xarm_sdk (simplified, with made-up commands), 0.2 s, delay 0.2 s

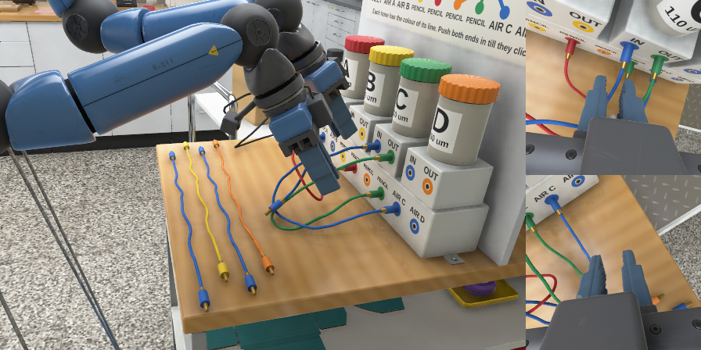R 534 -191 130, 49 -20 -85, -38 -93 -1, 21. L 622 -49 148, 55 -11 -83, 12 -97 21, 17. Base. Camera 286 -693 415, 26 85 -46, 96 -27 5
right.set_servo_cartesian([534.3, -191.3, 130.4, -179.6, -32.1, -22.4])
right.set_gripper_position(190)
left.set_servo_cartesian([622.5, -48.9, 147.5, 165.5, -31.3, 14.8])
left.set_gripper_position(154)
base.move(0.0, 0.0, 0.0)

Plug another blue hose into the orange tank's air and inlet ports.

right.set_servo_cartesian([508.4, -198.7, 116.9, -180.1, -32.2, -36.3])
left.set_servo_cartesian([580.2, 4.4, 146.3, 168.8, -30.9, 29.8])
left.set_gripper_position(190)
base.move(-0.2, 0.0, 0.0)
